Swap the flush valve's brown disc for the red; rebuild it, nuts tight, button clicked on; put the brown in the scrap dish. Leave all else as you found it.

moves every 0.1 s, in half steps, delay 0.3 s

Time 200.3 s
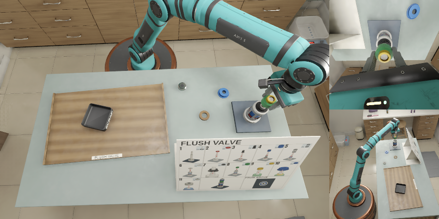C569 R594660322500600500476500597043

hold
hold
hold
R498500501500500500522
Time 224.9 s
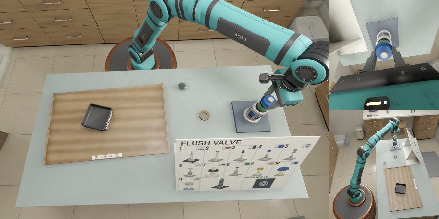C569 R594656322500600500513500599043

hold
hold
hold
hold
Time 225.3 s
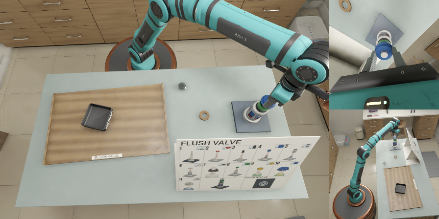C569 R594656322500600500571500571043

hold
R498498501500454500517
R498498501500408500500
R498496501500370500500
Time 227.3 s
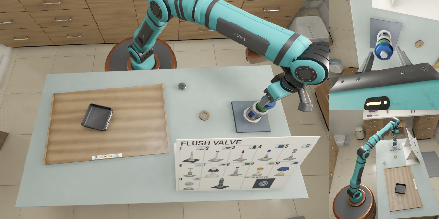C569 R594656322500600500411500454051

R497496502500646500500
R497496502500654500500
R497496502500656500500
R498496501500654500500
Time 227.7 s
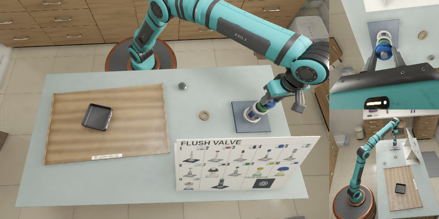C569 R594656322500600500400500504042

R499496503500654500500
R499496503500654500500
R498496501499656498500
R498496501499656498500
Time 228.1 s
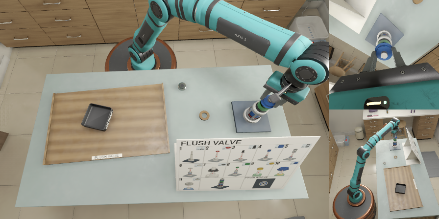C569 R593656322500600500436500576042

R498496501499656498500
R500496500499654498500
R500496500497648499500
R500496500497608499500
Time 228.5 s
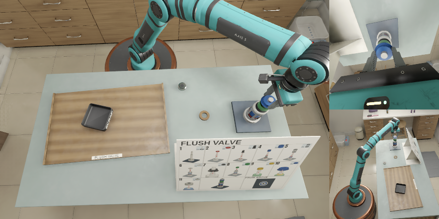C569 R593656322500600500513500599042

R500496500497564499500
hold
hold
hold
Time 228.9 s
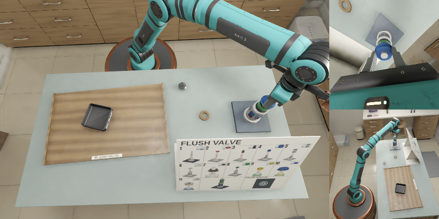C569 R593656322500600500570500571042

hold
R499496498498454501518
R499496498500408500500
R498498501500368500500
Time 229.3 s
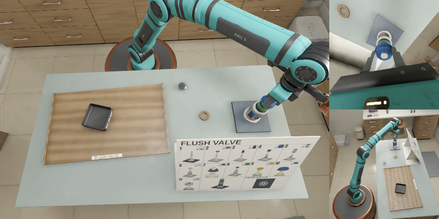C569 R593656322500600500573500568042

R497498502500352500500
R497496502500346500500
R498496501500344500500
R498498501502344499500
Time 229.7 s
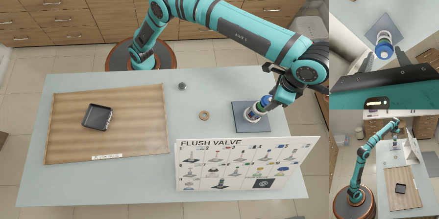C569 R594656322500600500526500596060

R498498501502346499500
R498498501502346499500
R498498501501346502500
R498498501501344502500
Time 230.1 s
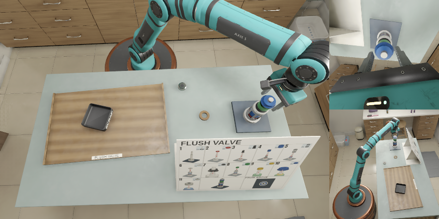C569 R594656322500600500446500584060

R498498501501344502500
R498496501501344502500
R497496502500354500500
R497496502500392500500
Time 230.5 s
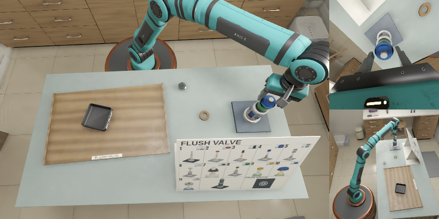C569 R594656322500600500402500517060

R497498502500444500472
R498498501498520501500
R498498501498582501500
R498498501500626500500
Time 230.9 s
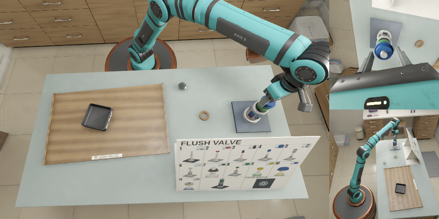C569 R593656322500600500411501455058

R498498501500646500500
R497498499500654500500
R497498499500656500500
R497498499500654500500
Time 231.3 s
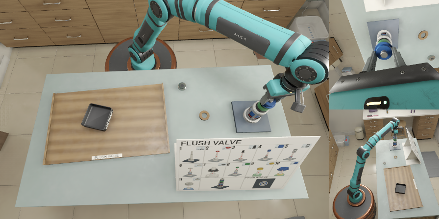C569 R594656322500600500400500504043

R497498499500654500500
R496498500500654500500
R496498500500656500500
R496498500500656500500
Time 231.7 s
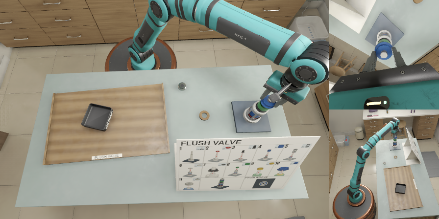C569 R594656322500600500436500576043

R496498500500656500500
R497498502500654500500
R497498502500648500500
R497498502500608500500
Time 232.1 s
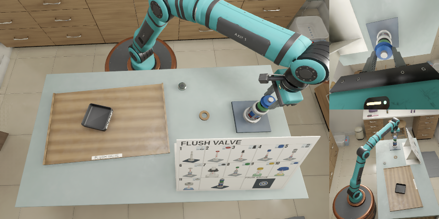C569 R594656322500600500513500599043

R497498502500564500500
hold
hold
hold
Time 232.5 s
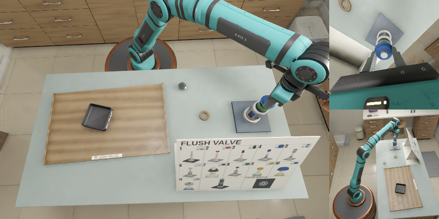C569 R594656322500600500570500571043

hold
R497498502500454500517
R497498502500408500500
R498498501500368500500
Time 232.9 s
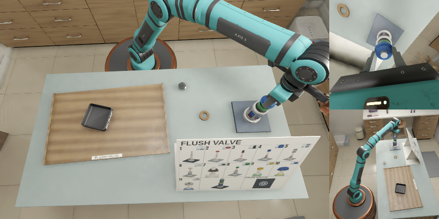C569 R594656322500600500573500568043

R498496501500352500500
R497498499500346500500
R497496499500344500500
R498498501502344499500
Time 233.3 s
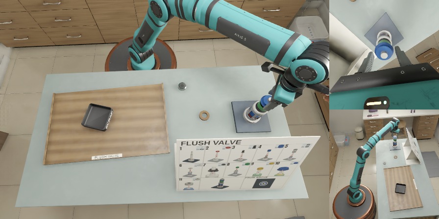C569 R594656322500600499526501596060

R498498501503346501500
R498498501501346502500
R498498501501346502500
R498496501501344502500
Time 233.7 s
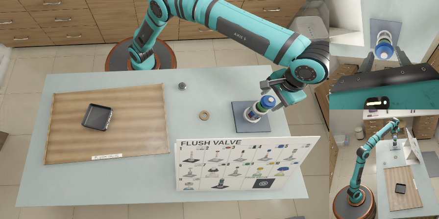C569 R594656322500600499446501584060

R498496501501344502500
R498498501501344502500
R498498501500354500500
R497498502500392500500
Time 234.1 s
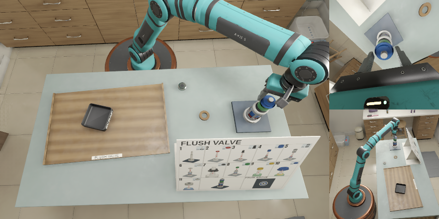C569 R594656322500600500402500517060

R497496502500444500472
R498496501500518500500
R498496501500582500500
R498498501500626500500
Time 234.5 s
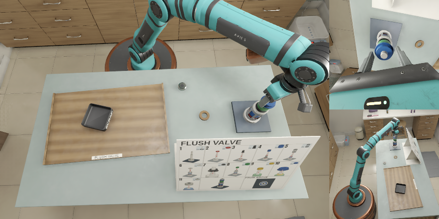C569 R594656322500600500411500455054

R498498501500648500500
R498498501500654500500
R498498501500656500500
R498498501500654500500
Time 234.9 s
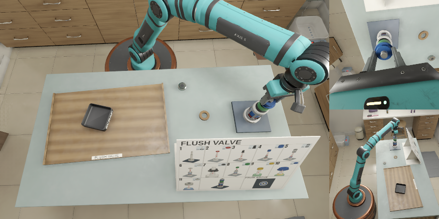C569 R594656322500600500400500504042

R498498501500654500500
R498498501500654500500
R498498501500656500500
R498498501499656498500
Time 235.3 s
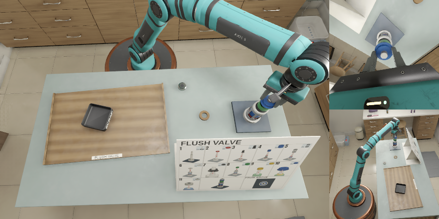C569 R594656322500600500436500576042

R498498501499656498500
R498498501499654498500
R498498501499648498500
R497498499499608498500
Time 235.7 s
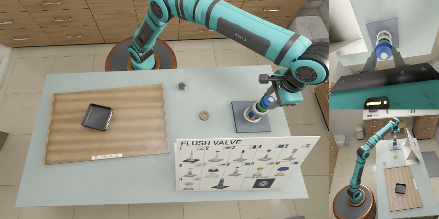C569 R594657322499600500513500599042

R497498499499564498500
hold
hold
hold
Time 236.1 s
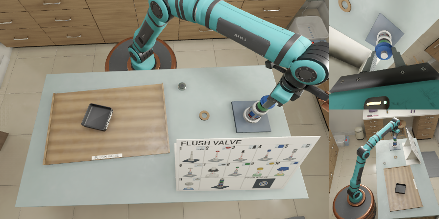C569 R594657322500600500570500571042

hold
R498498501500454500518
R498498501500408500500
R498496501500368500500
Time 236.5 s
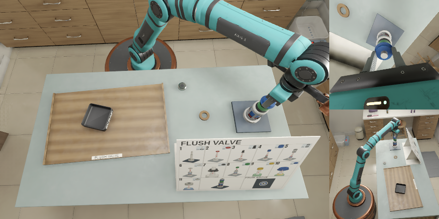C569 R594657322500600500573500568042

R498496501500352500500
R498496501500348500500
R498498501500346500500
R498498501502346499500
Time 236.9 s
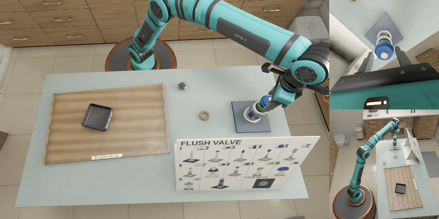C569 R594657322500600500526500597060

R498496501502344499500
R498496501503344501500
R498498501501344502500
R498498501501346502500
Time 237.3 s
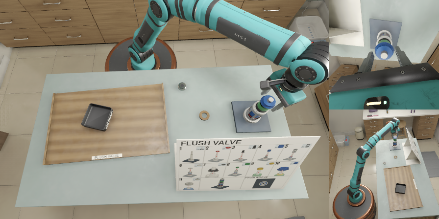C569 R594657322500600500447501585060

R497498502500346500500
R497496502500346500500
R497496502500352500500
R498498501501390502500
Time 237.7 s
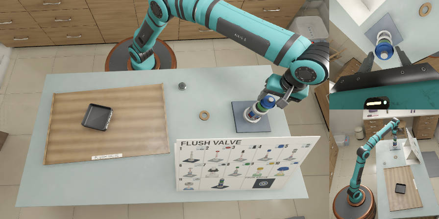C569 R594657322500600500402500518060

R498498501499444503472
R498498501498520501500
R498496501498582501500
R497496502500626500500
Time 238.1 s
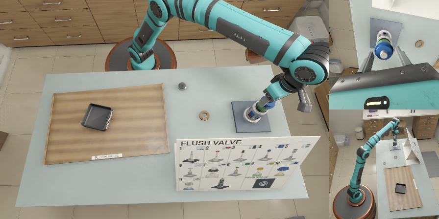C569 R594657322500600500411500454049

R498496501500646500500
R498496501500654500500
R498496501500656500500
R498496501500656500500
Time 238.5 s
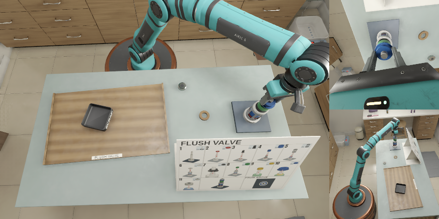C569 R594657322500600500400500504042

R498496501500654500500
R498496501500654500500
R498496501500654500500
R498496501500656500500
